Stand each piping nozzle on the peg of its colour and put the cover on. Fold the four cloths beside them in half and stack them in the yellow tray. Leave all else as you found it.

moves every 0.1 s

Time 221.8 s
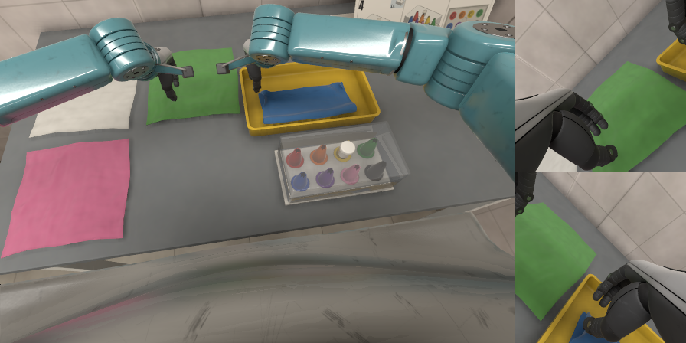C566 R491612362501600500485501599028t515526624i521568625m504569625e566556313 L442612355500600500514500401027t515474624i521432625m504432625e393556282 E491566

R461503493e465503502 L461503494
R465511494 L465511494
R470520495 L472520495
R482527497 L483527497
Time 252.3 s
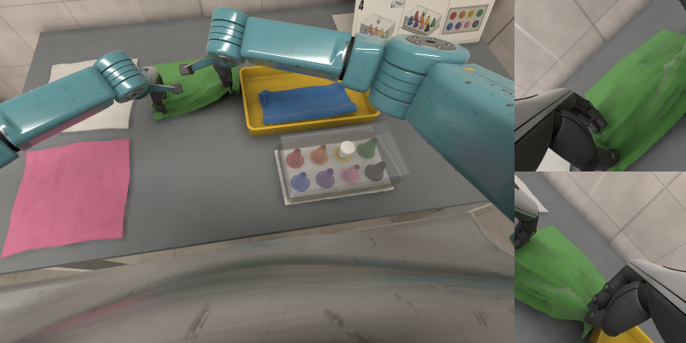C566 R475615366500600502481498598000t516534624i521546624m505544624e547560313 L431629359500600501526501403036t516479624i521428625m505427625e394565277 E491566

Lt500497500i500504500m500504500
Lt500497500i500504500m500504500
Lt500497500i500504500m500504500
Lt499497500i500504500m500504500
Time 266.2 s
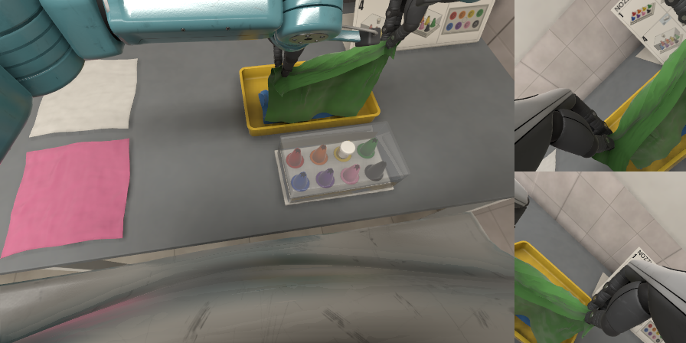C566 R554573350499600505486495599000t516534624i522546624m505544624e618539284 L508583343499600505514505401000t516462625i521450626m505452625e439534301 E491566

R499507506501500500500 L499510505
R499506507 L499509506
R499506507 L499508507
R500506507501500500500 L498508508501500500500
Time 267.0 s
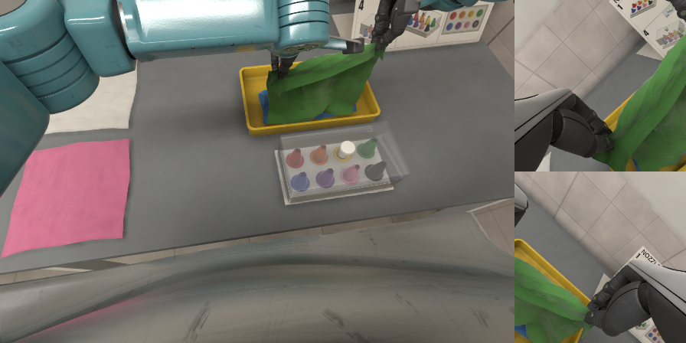C566 R553579356499600506486494599000t516534624i522546624m505544624e616542286 L507591348499600506514506401000t516462625i521450626m505452625e440540300 E491566

R499505507 L498508508
R500506507 L499507508
R500506507501500500500 L499506508501500500500
R500505506 L499506507
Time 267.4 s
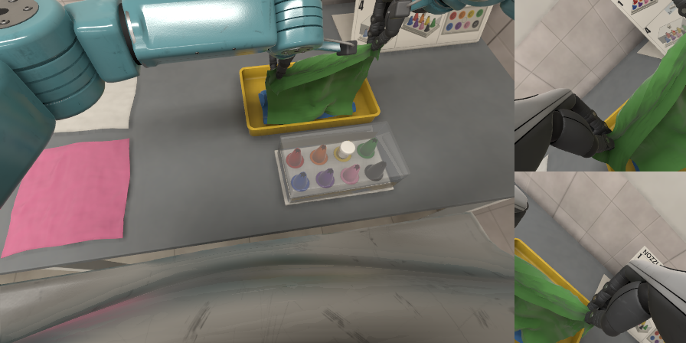C566 R553581359499600507486492599000t516534624i522546624m505544624e615544287 L506594352499600507514507401000t516462625i521450626m505452625e440542300 E491566

R499503504 L499505505
R499502502 L500503503
R500501501
L500501500
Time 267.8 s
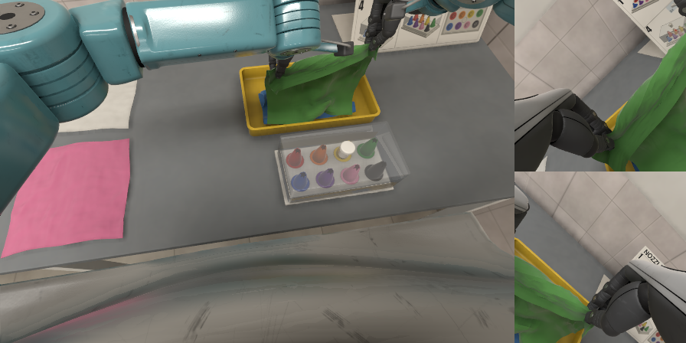C566 R552583361499600508486492599000t516534624i522546624m505544624e614544288 L506595354499600508514508401000t516462625i521450626m505452625e441543300 E491566

hold
hold
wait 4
R500499502 L499499502
R500499504 L499498504
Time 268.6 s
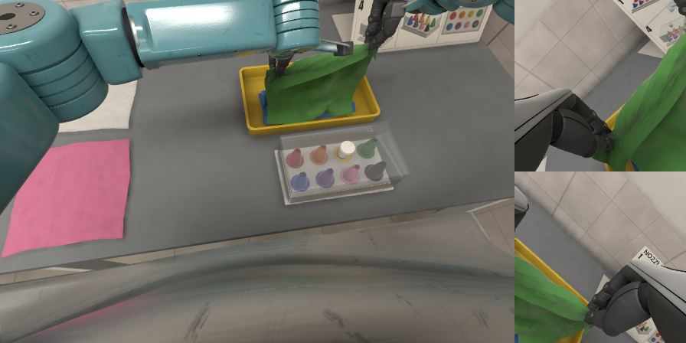C566 R552582361499600508486492599000t516534624i522546624m505544624e614544288 L506595355499600508514508401000t516462625i521450626m505452625e441543300 E491566

R499498506 L499498506
R499497508 L499498508
R499496508 L499497509
R499497508 L499496508
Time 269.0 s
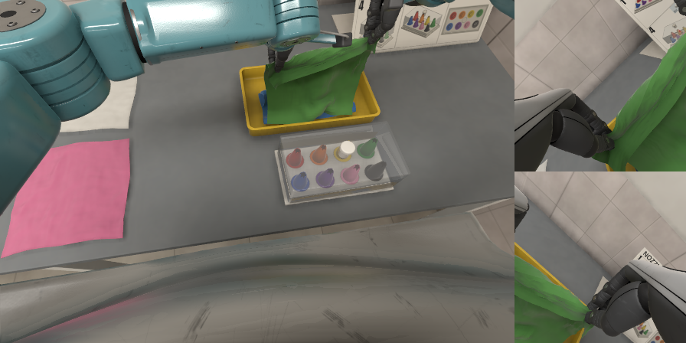C566 R552581364499600508486492599000t516534624i522546624m505544624e613545290 L505594358499600507514507401000t516462625i521450626m505452625e442542300 E491566

R499497508 L498497508
R499497508 L498497508
R499497508 L499497508
R500497507 L499498506
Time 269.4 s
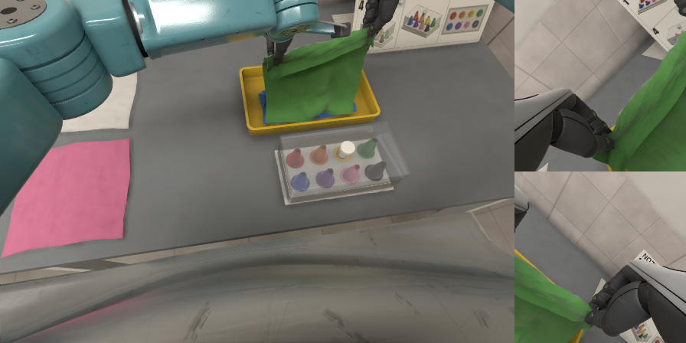C566 R551580368499600508486492599000t516534624i522546624m505544624e611545292 L505593361499600507514507401000t516462625i521450626m505452625e443541300 E491566

R500498505 L499499505
R500498503 L500499503
L500499502
hold
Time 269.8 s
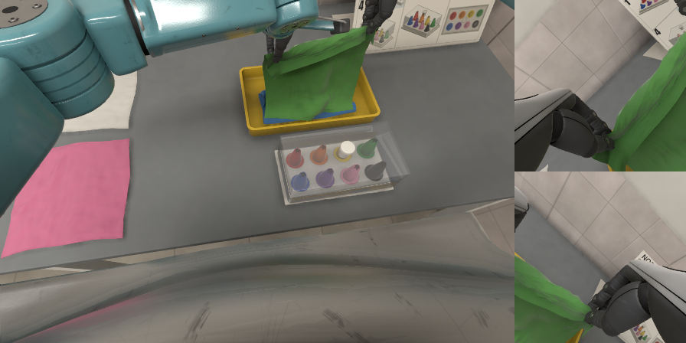C566 R551580369499600508486492599000t516534624i522546624m505544624e610545293 L505593362499600508514508401000t516462625i521450626m505452625e443541300 E491566

R500500500
hold
hold
hold
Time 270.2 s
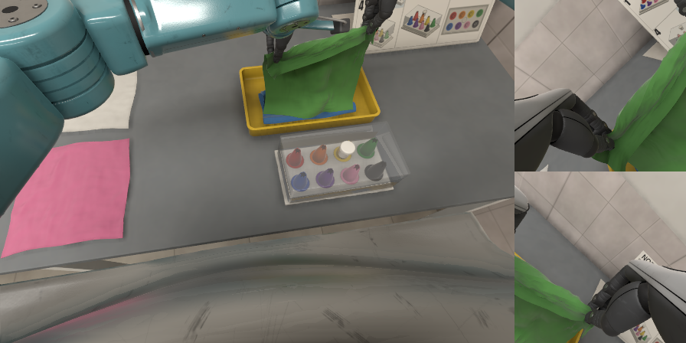C566 R551580369499600508486492599000t516534624i522546624m505544624e610545293 L505592362499600508514508401000t516462625i521450626m505452625e443541300 E491566

hold
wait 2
R500503502 L499502501
R500506503 L499505502
R499510505501500500500 L499508503501500501500
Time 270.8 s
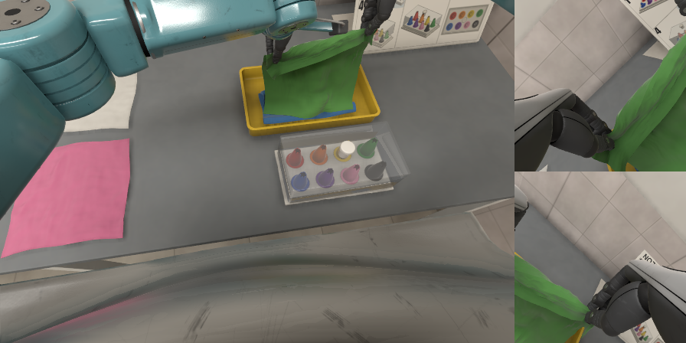C566 R551581370499600508486492599000t516534624i522546624m505544624e610546293 L505594363499600508514508401000t516462625i521450626m505452625e443542300 E491566

R499512506 L500509503
R500514507 L500510504
R499513507 L499510504
R499513506501500500500e498502502 L499510504501500500500
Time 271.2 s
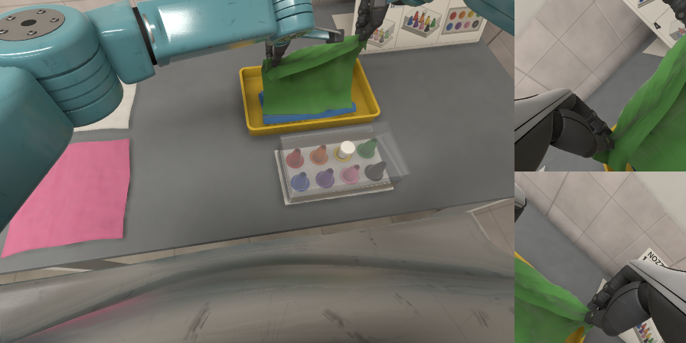C566 R551587373499600509486491599000t516534624i522546624m505544624e608548294 L504598364498600509514509401000t516462625i521450626m505452625e445544299 E491566

R499513506 L499509504
R500513507 L499509504
R499513506501500501500 L500509505
R499514506 L500510505
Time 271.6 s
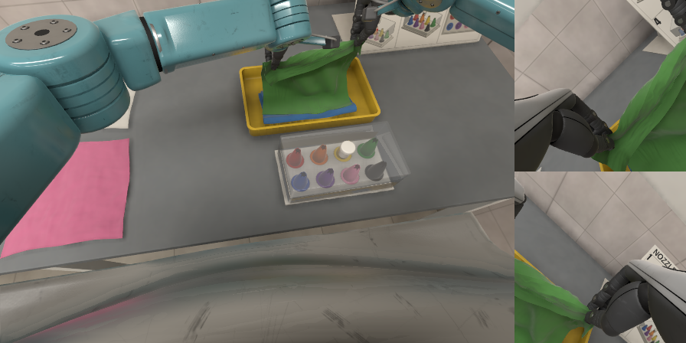C566 R550592375498599510486490598000t516534624i522546624m505544624e607549295 L504602366498600509514509401000t516462625i521450626m505452625e446546298 E491566

R499514506 L499510504501500500500e503510497
R499513506501500500500 L499510504
R499513505 L499509505
R499514505 L499509505
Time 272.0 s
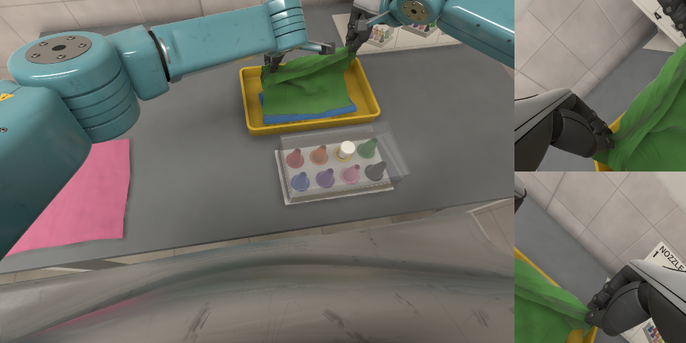C566 R550598378498599511486489598000t516534624i522546624m505544624e605552295 L504606368498599510514510401000t516462625i521450626m505452625e448549297 E491566

R499514506501500500500 L500509505501500500500
R499514505 L499509506
R499514502 L499509506
R500512498 L499509505
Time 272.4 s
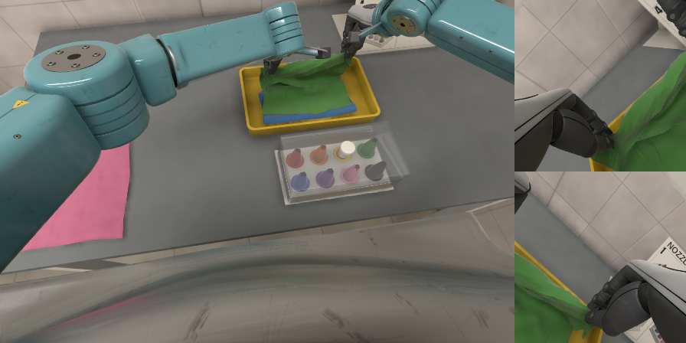C566 R550604379498599511486489598000t516534624i522546624m505544624e603555296 L503609371498599511514511402000t516462625i521450626m505452625e450551296 E491566

R501511494499500500500 L500509505501500500500
R501510490 L500508505
R501509489499500500500 L499508505
R501508488498500500500 L499510504
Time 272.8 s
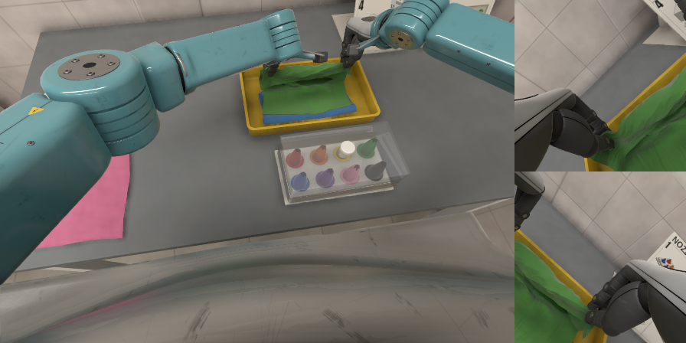C566 R550609375498599510486490598000t516534624i522546624m505544624e605556294 L503614373498599511514511402000t516462625i521450626m505452625e453553295 E491566

R501508488 L500510502
R502508488498500500500 L500508497499500500500
R502508488 L501506494498500500500
R501509488499500500500 L501505492498500499500
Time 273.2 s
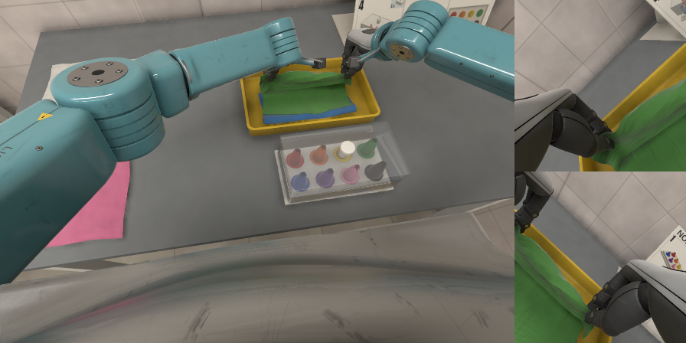C566 R551612370498600508486492599000t516534624i522546624m505544624e607557291 L503617372498600510514510401000t516462625i521450626m505452625e454554294 E491566

R501509489499500500500 L501504490498500499500
R502509489498500499500 L500504490497500500500
R502509488 L501504491
R502508489499500500500 L501503492498500500500
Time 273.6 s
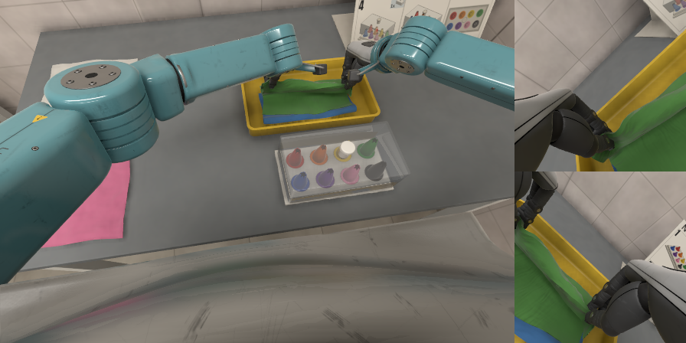C566 R552616365499600506486494599000t516534624i522546624m505544624e608558289 L504619367499600507514507401000t516462625i521450626m505452625e452556295 E491566

R501507491 L500503493
R501505494 L500502494499500500500
R501504496499500500500 L501502496499500500500
hold
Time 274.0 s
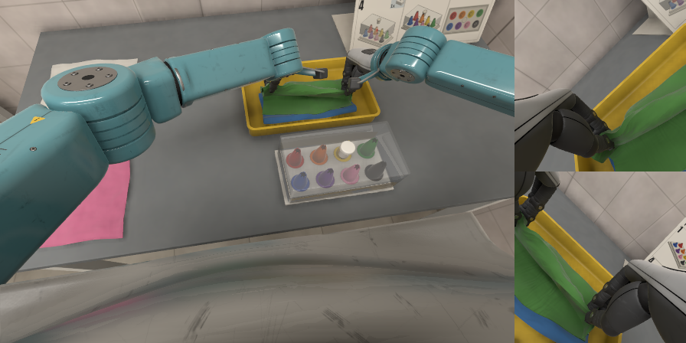C566 R552618363499600505486495599000t516534624i522546624m505544624e610558287 L504620365499600505514505401000t516462625i521450626m505452625e451556295 E491566

R500501499
hold
hold
R500498500 L500497499
R500496501 L500495499
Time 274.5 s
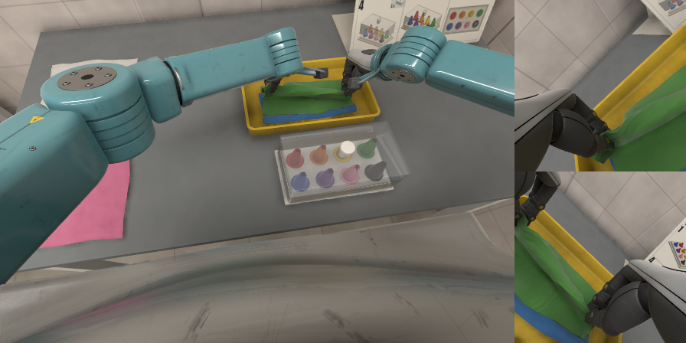C566 R552618362499600505486495599000t516534624i522546624m505544624e610558287 L504619365499600505514505401000t516462625i521450626m505452625e450556295 E491566

R500494502 L500492500
R500493502 L500491499
R500492502 L500490499
R499492502 L500490499e496492503
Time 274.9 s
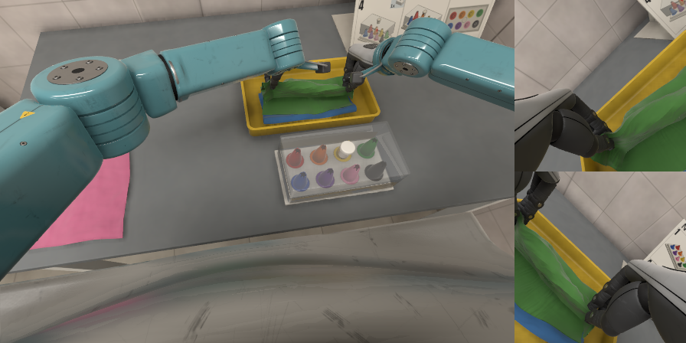C566 R552615363499600505486495599000t516534624i522546624m505544624e610557288 L504615365499600505514505401000t516462625i521450626m505452625e449555295 E491566

R499492503 L500490499
R500492503 L500490499
R500492502e501493503 L500491498
R500492501e501494502 L501491496
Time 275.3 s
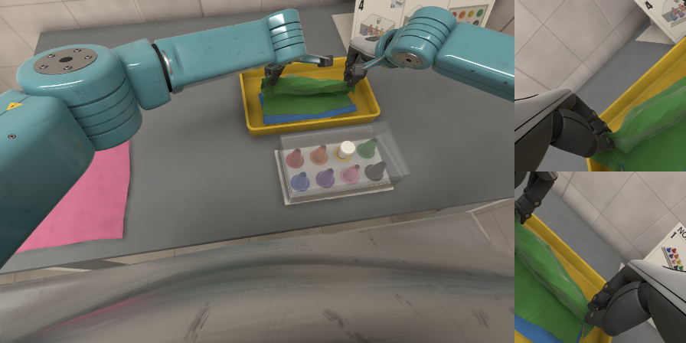C566 R552612364499600505486495599000t516534624i522546624m505544624e610555289 L504611364499600505514505401000t516462625i521450626m505452625e447552297 E491566

R500493500 L501494494
R500494498 L501496492
R500497496 L501499492
R501499495 L501500492
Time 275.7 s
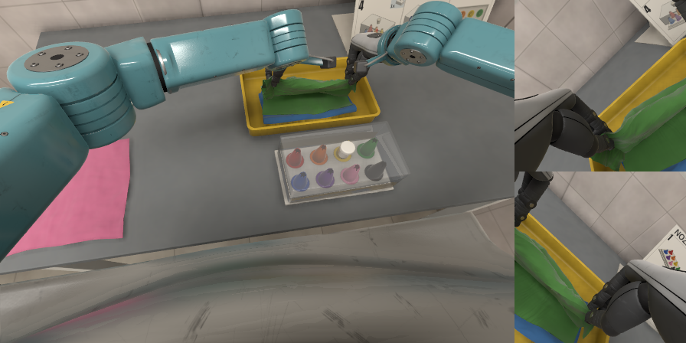C566 R551609363499600505485495599000t516534624i522546624m505544624e611554288 L505610361499600505514505401000t516462625i521450626m505452625e445552297 E491566

R501501495 L501500494
R501501497 L500500496
L500500498
hold
